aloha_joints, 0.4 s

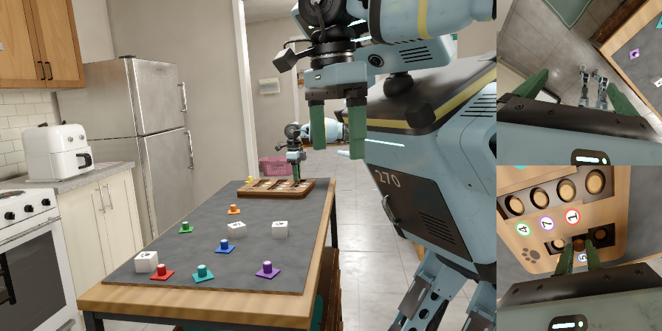R joints 128 132 -96 102 -97 94 8, 113 -702 910, -1 -1 -100, -63 -78 1, 23. L joints -7 132 62 105 128 -97 50, 421 264 1188, 0 0 -100, 0 -100 0, 110. Torso joints 410. Base. Camera 691 778 1275, -23 -96 -18, -96 25 -10
[-0.126, 2.310, 1.076, 1.825, 2.239, -1.701, 0.874, 1.00, 2.226, 2.306, -1.671, 1.772, -1.700, 1.646, 0.148, 0.21, 0.410, 0.000, 0.000, 0.000]

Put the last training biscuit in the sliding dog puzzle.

[-0.126, 2.310, 1.076, 1.825, 2.239, -1.701, 0.874, 1.00, 2.233, 2.313, -1.708, 1.769, -1.702, 1.608, 0.142, 0.18, 0.410, 0.000, 0.000, 0.000]
